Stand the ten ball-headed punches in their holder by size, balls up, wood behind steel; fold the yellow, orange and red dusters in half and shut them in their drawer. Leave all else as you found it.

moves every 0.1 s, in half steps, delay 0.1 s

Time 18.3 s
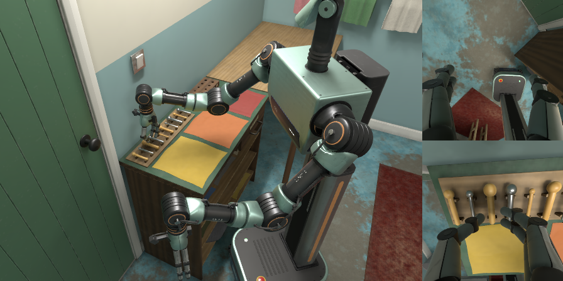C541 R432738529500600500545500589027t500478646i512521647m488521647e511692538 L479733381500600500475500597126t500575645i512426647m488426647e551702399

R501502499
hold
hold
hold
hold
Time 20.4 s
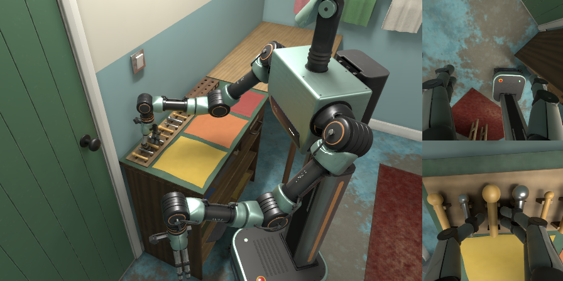C541 R432749529500600500545500589026t500478646i512521647m488521647e512694536 L479733381500600500475500597126t500575645i512426647m488426647e551702399

Rt500505500i500495500m500495500
hold
Rt500505500i500495500m500495500
Rt500505500i500495500m500495500
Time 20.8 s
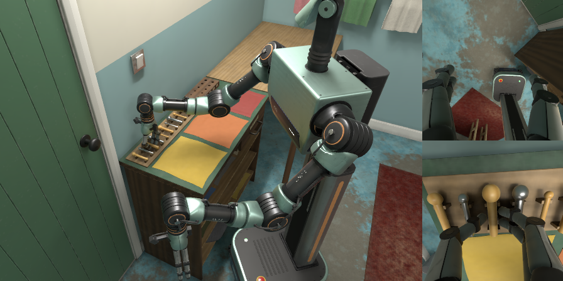C541 R432749529500600500545500589019t500482646i512517647m488517647e512694536 L479733381500600500475500597126t500575645i512426647m488426647e551702399

Rt500505500i500495500m500495500
Rt500505500i500495500m500495500
Rt500504498i500497499m500497499
Rt500512494i500491496m500491496
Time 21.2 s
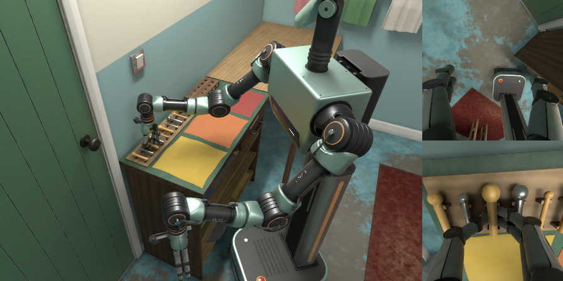C541 R432749529500600500545500589012t500485646i512514647m488514647e512694536 L479733381500600500475500597126t500575645i512426647m488426647e551702399

Rt500519490i500485493m500485493
Rt500521490i500484493m500484493
Ri500484493m500484493
hold
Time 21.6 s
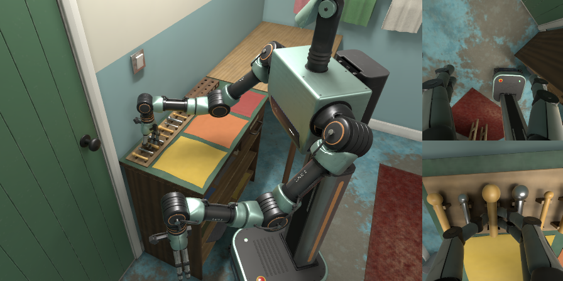C541 R432749529500600500545500589010t500486645i512513646m488513646e512694536 L479733381500600500475500597126t500575645i512426647m488426647e551702399

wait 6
R503492500
R503486500
R503478500
R504472499501498501500
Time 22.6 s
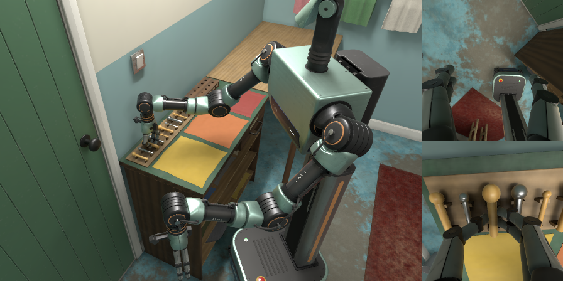C541 R432747529500600500545500589010t500486645i512513646m488513646e512694537 L479733381500600500475500597126t500575645i512426647m488426647e551702399

R504466501499498504500
R506464506494496509500
R506466514490494518500
R507474521486490528500
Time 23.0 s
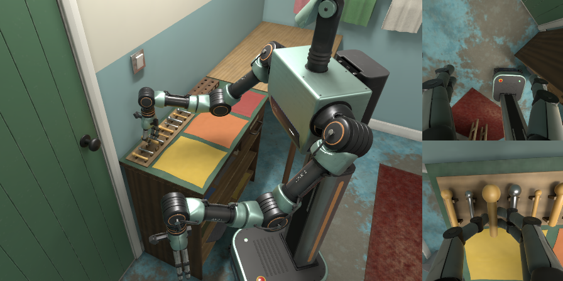C541 R433741529495600498543504590010t500486645i512513646m488513646e513694539 L479733381500600500475500597126t500575645i512426647m488426647e551702399

R510476524483488534500
R510476524482486535500
R511478523482486535500
R513480524483486537500
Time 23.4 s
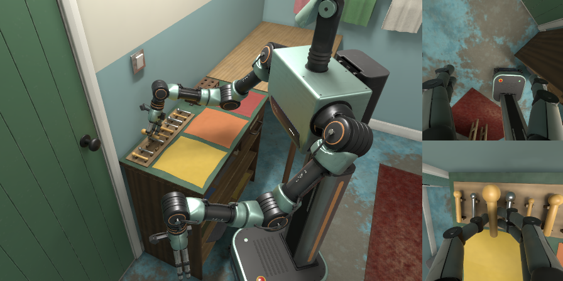C541 R434736534473595486532523592010t500487645i512513646m488513646e524697554 L479733381500600500475500597126t500575645i512426647m488426647e551702399

R513482524483488537500
R514484525485488538500
R516486530486488537500
R517486534487490538500
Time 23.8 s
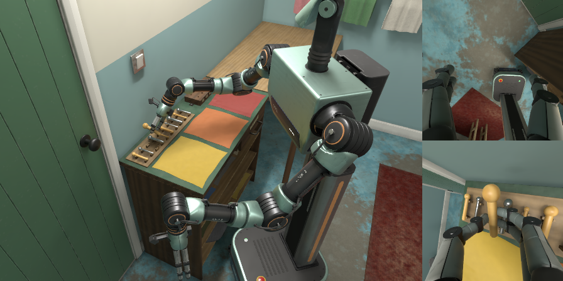C541 R436733539451583473515539591010t500487645i512513646m488513646e539692575 L479733381500600500475500597126t500575645i512426647m488426647e551701399

R517488537487492538500
R517492539489494537500
R517494542490496538500
R517494545492498537500
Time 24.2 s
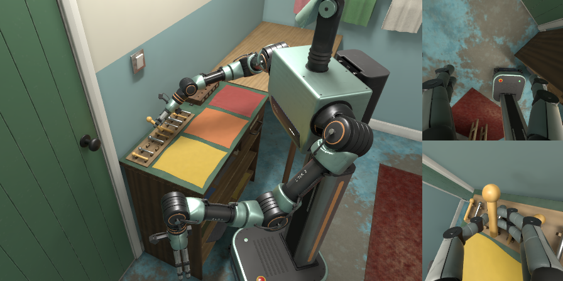C541 R438731546433565464499547588010t500487645i512513646m488513646e550677592 L479733381500600500475500597126t500575645i512426647m488426647e551701399

R514494537496500527500
R511494525499502518500
R509494517500504511500
R507496518500504511500
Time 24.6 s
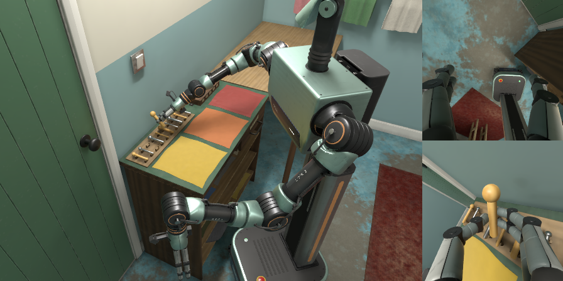C541 R441730553423552463491549587010t500487645i512513646m488513646e554666598 L479733381500600500475500597126t500575645i512426647m488426647e551701399

R507496516500502511500
R511496511499500510500
R513496507497500509500
R511496514499502510500
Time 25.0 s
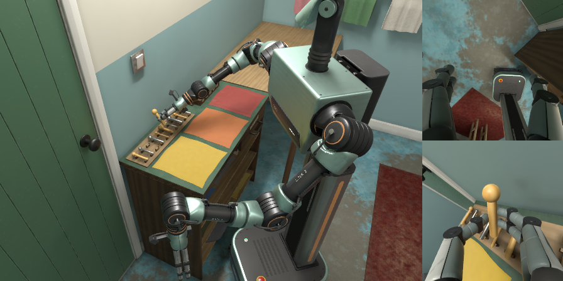C541 R442730557419546464489548587010t500487645i512513646m488513646e555663600 L479733381500600500475500597126t500575645i512426647m488426647e551701399

R519494538503508517500
R529494568504516527500
R537496596509524534500
R543496604510526532500
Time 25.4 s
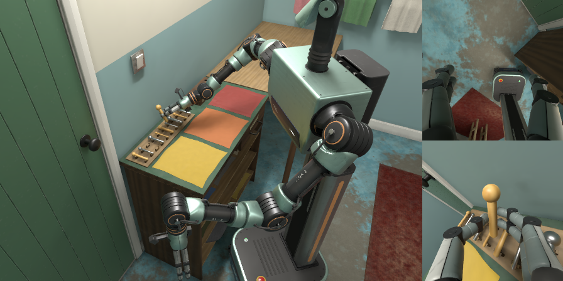C541 R446729567411535470488545588010t500487645i512513646m488513646e555658601 L479733381500600500475500597126t500575645i512426647m488426647e551701399

R543494602511526528500
R543494604513530524500
R544496603514532520500
R546496604514532517500
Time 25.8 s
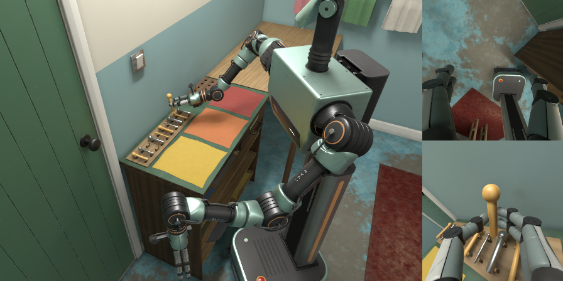C541 R453729586403521488496537593010t500487645i512513646m488513646e558654603 L479733381500600500475500597126t500575645i512426647m488426647e551701399

R546496604514532514500
R544496603514532511500
R546498602514532508500
R546498602516532507500
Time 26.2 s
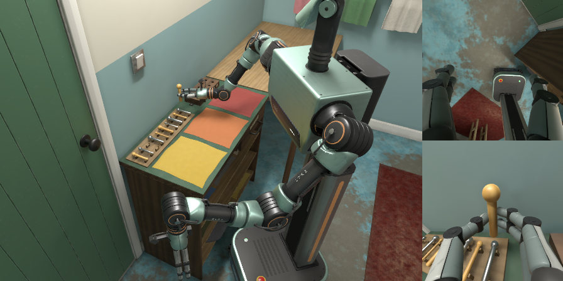C541 R463728611402510515517527595010t500487645i512513646m488513646e562654603 L479733381500600500475500597126t500575645i512426647m488426647e551701399

R546498602516534504500
R547498603514534503500
R547498600513534501500
R547500600514534500500
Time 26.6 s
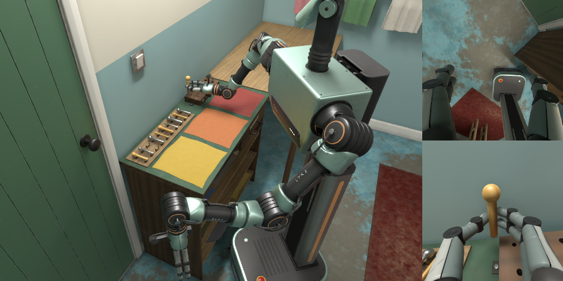C541 R473728633407505537538517591010t500487645i512513646m488513646e566656603 L479733381500600500475500597126t500575645i512426647m488426647e551701399

R546500602513536499500
R546500604513536499500
R546500602511536497500
R547500603511538494500
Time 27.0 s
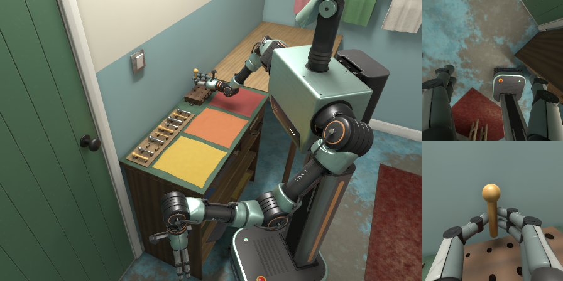C541 R483729654419502559559509580010t500487645i512513646m488513646e569660601 L479733381500600500475500597126t500575645i512426647m488426647e551701399

R542500595507534493500
R534500579504528493500
R527500561503522494500
R520500545501518496500
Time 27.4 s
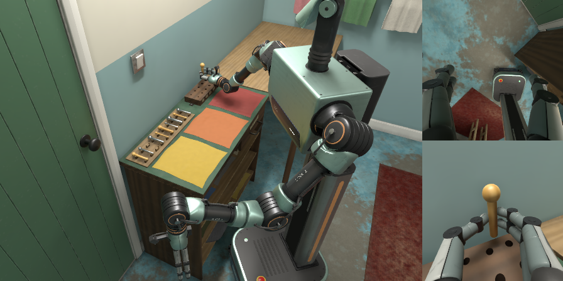C541 R491730673434502575575502566010t500487645i512513646m488513646e569665599 L479733381500600500475500597126t500575645i512426647m488426647e551701399

R513500527501512499500
R507498510
hold
hold
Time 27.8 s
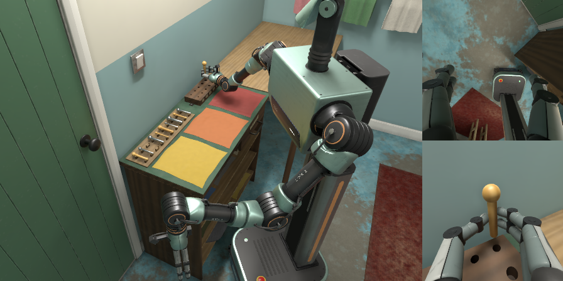C541 R493730678440503580580501560010t500487645i512513646m488513646e568668598 L479733381500600500475500597126t500575645i512426647m488426647e551701399

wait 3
R500496497
Rt500519491i500483492
hold
hold
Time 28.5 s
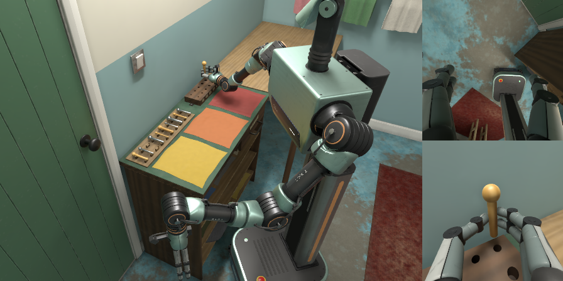C541 R493730678439503580580501561010t500487645i512513646m488513646e568668598 L479733381500600500475500597126t500575645i512426647m488426647e551701399

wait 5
R504500499
R504504499
R507510499
R507514499
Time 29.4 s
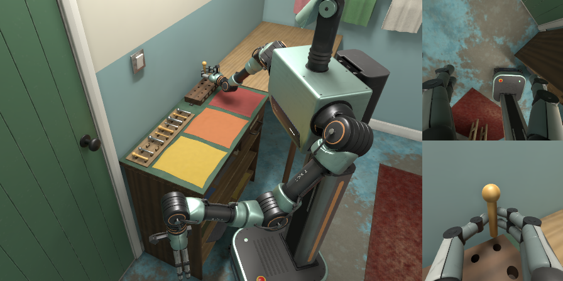C541 R493731678439503580580501561010t500487645i512513646m488513646e568669598 L479733381500600500475500597126t500575645i512426647m488426647e551701399

R508516500499500499500
R507516499
R507512499
R506510497
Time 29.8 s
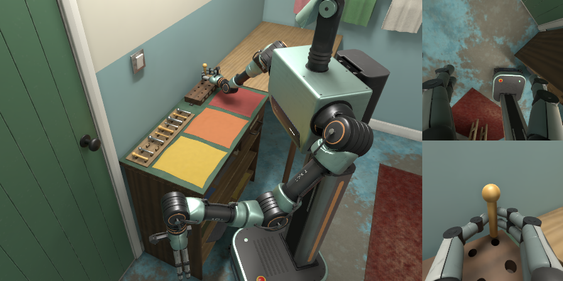C541 R494734678439503579580501561010t500487645i512513646m488513646e569672596 L479733381500600500475500597126t500575645i512426647m488426647e551701399

R504502499
hold
hold
hold
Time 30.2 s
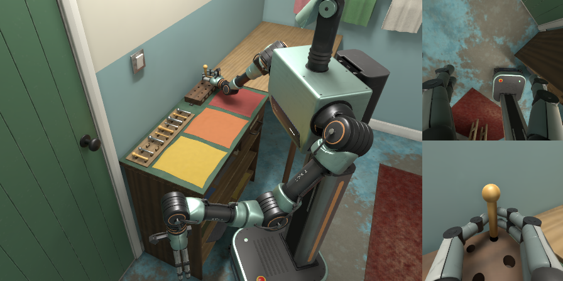C541 R495736678439504580580501561010t500487645i512513646m488513646e569674595 L479733381500600500475500597126t500575645i512426647m488426647e551701399

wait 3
Rm500483493
hold
R503498497
R503502497
R501506499
R503510500
R503510500
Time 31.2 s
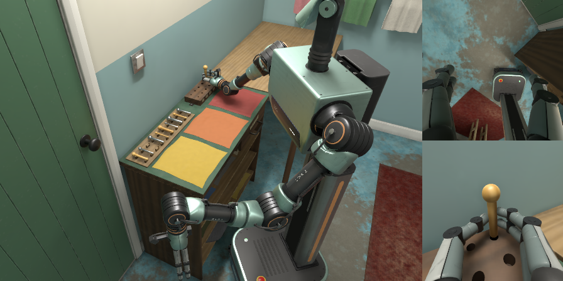C541 R495737678439504579580501561009t500487645i512513646m488513646e568675594 L479733381500600500475500597126t500575645i512426647m488426647e551701399

R503512497
R503512497
R501510499
R501504499
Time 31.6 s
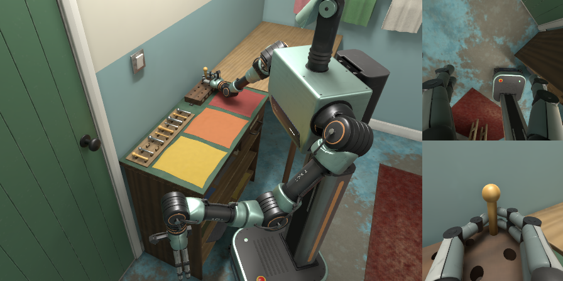C541 R495740678439504580580501561009t500487645i512513646m488513646e567679592 L479733381500600500475500597126t500575645i512426647m488426647e551701399

hold
hold
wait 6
Rt500511496i500490496m500489496
Rt500502499i500498499m500498499
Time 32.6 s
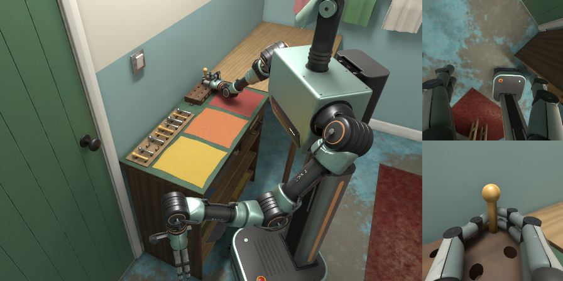C541 R495741678439504579580501561009t500487645i512513646m488513646e567680591 L479733381500600500475500597126t500575645i512426647m488426647e551701399

Rt500499500i500501500m500501500
Rt500498500i500502500m500503500
Rt500497500i500503500m500503500
R503498500t500494500i500506500m500506500
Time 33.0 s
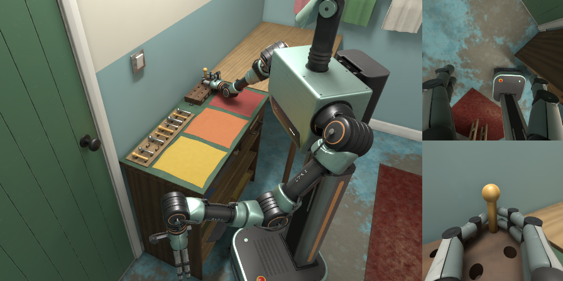C541 R495741678439504579580501561014t500484646i512515647m488515647e567680591 L479733381500600500475500597126t500575645i512426647m488426647e551701399

Rt500492500i500508500m500508500
hold
hold
hold
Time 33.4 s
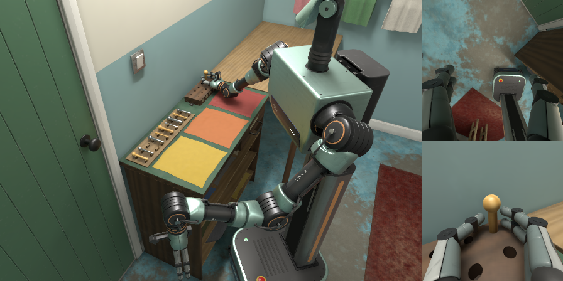C541 R495741678439504579580501561029t500476646i512522646m488522647e567681591 L479733381500600500475500597126t500575645i512426647m488426647e551701399

hold
hold
R507496493
R510494487
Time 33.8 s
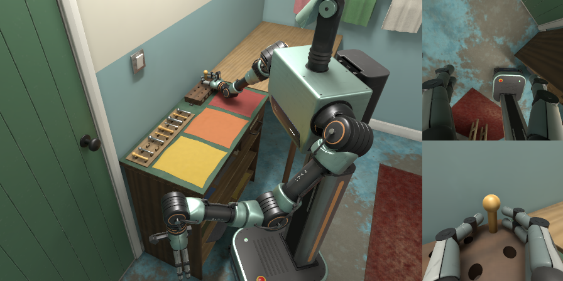C541 R495741678439504579580501561031t500475646i512524646m488524647e567681591 L479733381500600500475500597126t500575645i512426647m488426647e551701399

R517492480
R520492474
R521494473
R520492474
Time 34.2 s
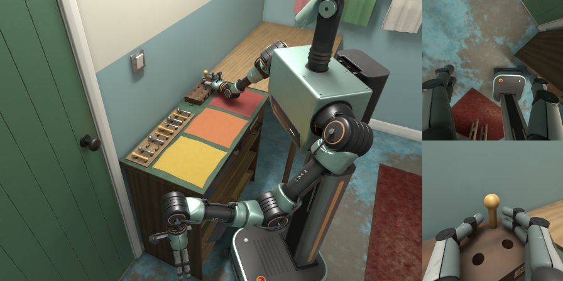C541 R497741674440504580580501560031t500475646i512524646m488524647e571677593 L479733381500600500475500597126t500575645i512426647m488426647e551701399

R518494479
R514494483
hold
hold
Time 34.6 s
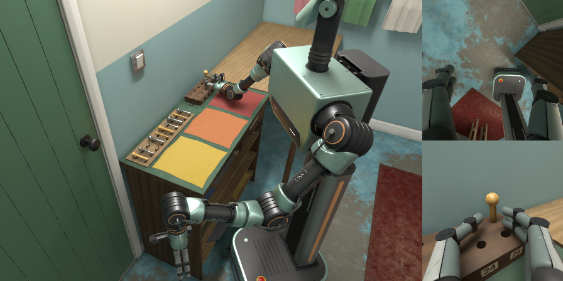C541 R501740670440504580580501560031t500475646i512524646m488524647e574674594 L479733381500600500475500597126t500575645i512426647m488426647e551701399

hold
hold
R496494487501496501500t500503500i500497500m500497500
R484488473501490501500t500506498i500496499m500496499
R471484458500482500500t500502500i500498500m500497500
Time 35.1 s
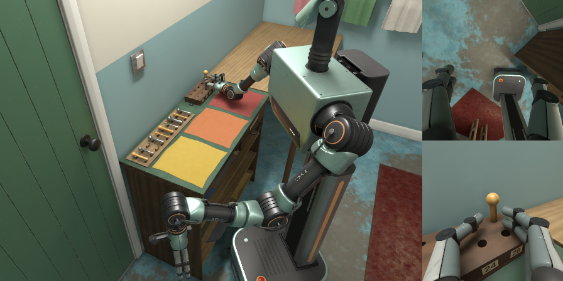C541 R500740669439503579579501561030t500476645i512523646m488524647e574673595 L479733381500600500475500597126t500575645i512426647m488426647e551701399

R463480444499476501500t500506498i500496499m500495499
R453478428499470501500t500498501i500501501m500501501
R444478417497466503500t500498501i500501501m500501501
R440478410496464501500
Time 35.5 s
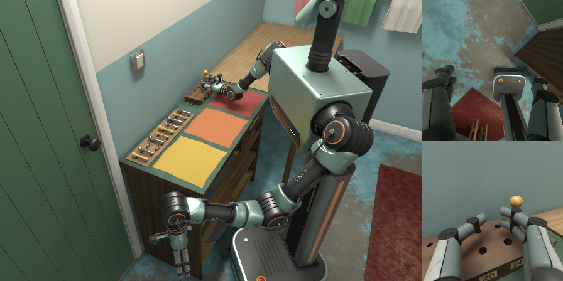C541 R492736658427503569569502573022t500481644i512520646m488519646e574668597 L479733381500600500475500597126t500575645i512426647m488426647e551701399

R443480407494464500500
R444482406493464499500
R444484406493464499500
R443486404492464500500
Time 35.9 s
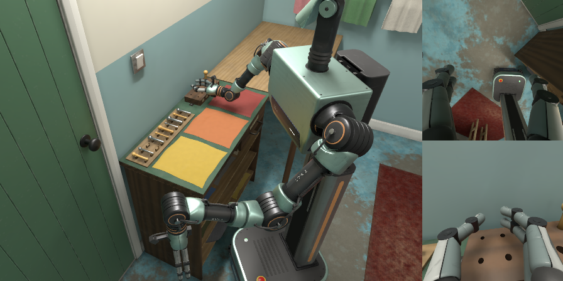C541 R479733639413506548548505587026t500478646i512521647m488521647e572662600 L479733381500600500475500597126t500575645i512426647m488426647e551701399

R444490403490466499500
R447490403490466496500
R449492401489466494500
R450492403487468493500
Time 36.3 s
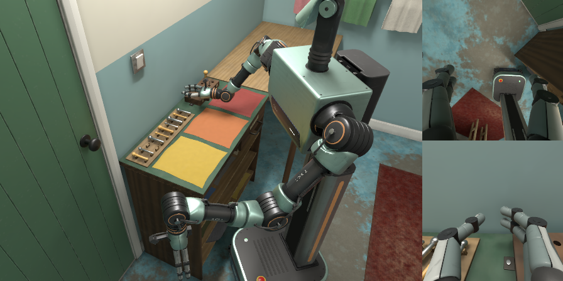C541 R467731619404509525526511596026t500478646i512521647m488521647e568660601 L479733381500600500475500597126t500575645i512426647m488426647e551701399

R448492398487468490500
R450492397489468489500
R451494398487468487500
R454494398486470483500
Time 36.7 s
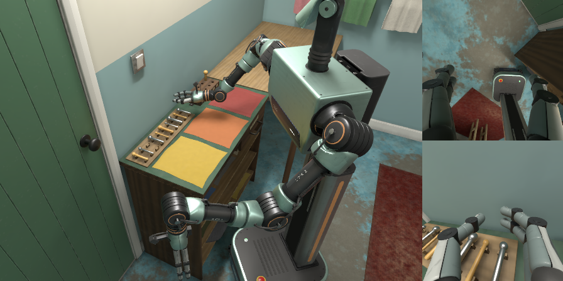C541 R455731598401516502505518598026t500478646i512521647m488521647e563659602 L479733381500600500475500597126t500575645i512426647m488426647e551701399

R456494400487470479500
R456494403487472473500
R460494413490478470500
R473494439496486476500
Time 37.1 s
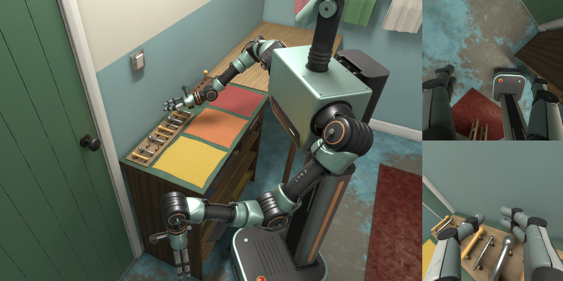C541 R445731577406529480489528595026t500478646i512521647m488521647e559661601 L479733381500600500475500597126t500575645i512426647m488426647e551701399

R488494466498492484500
R494496480499496490500
R496496482499496490500
R496496482499496490500
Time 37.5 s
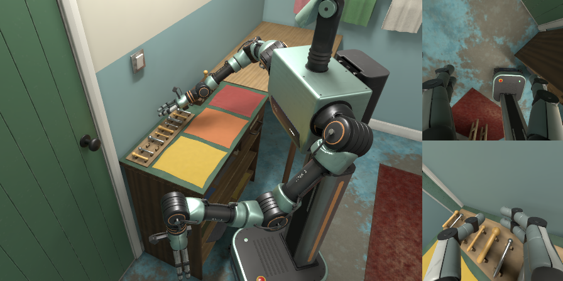C541 R441731568413540473486533593026t500478646i512521647m488521647e556661600 L479733381500600500475500597126t500575645i512426647m488426647e551701399

R497494477499494490500
R496494479499494490500
R493496482500498486500
R489496477503500475500
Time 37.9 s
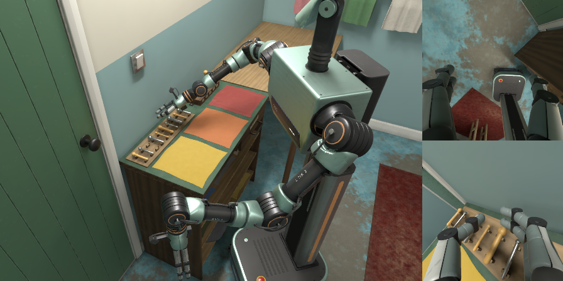C541 R439730564417546469485535593026t500478646i512521647m488521647e554662600 L479733381500600500475500597126t500575645i512426647m488426647e551701399

R489494469504502465500
R491492472505506460500
R498494476505506460500
R506498483508508460500
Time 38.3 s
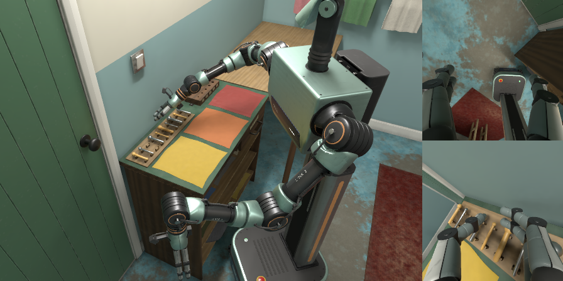C541 R437731559428563471494536593026t500478646i512521647m488521647e550665598 L479733381500600500475500597126t500575645i512426647m488426647e551701399

R510502487508512460500
R514506491510514462500
R516508496508514463500
R518512498508514463500
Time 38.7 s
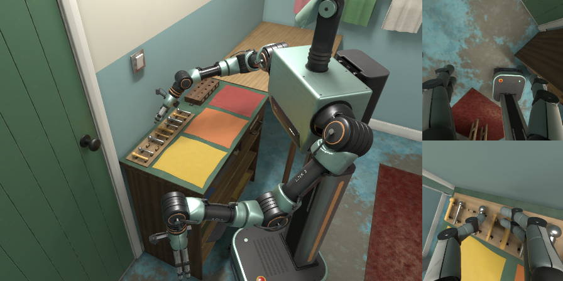C541 R438732557447582479510531595026t500478646i512521647m488521647e545675592 L479733381500600500475500597126t500575645i512426647m488426647e551701399

R517514500511516463500
R518514501511516463500
R518516501511516463500
R520518503511516463500
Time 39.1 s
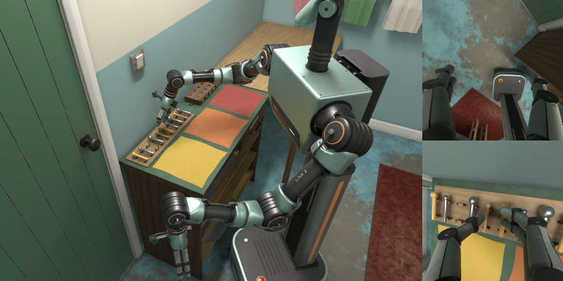C541 R441735557465593488525522594026t500478646i512521647m488521647e538685582 L479733381500600500475500597126t500575645i512426647m488426647e551701399

R518518501510516465500
R517514503510514470500
R513512501507512476500
R511508500506508483500
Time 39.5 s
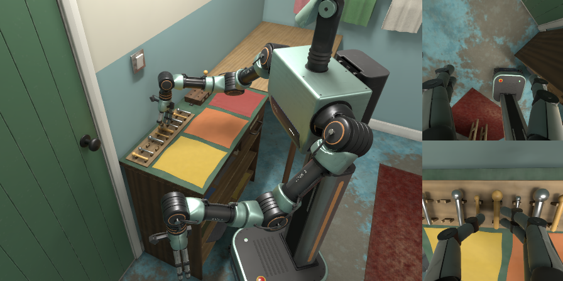C541 R445739558491600497540507591026t500478646i512521647m488521647e529691570 L479733381500600500475500597126t500575645i512426647m488426647e551701399

R508504500504506487500
hold
hold
hold
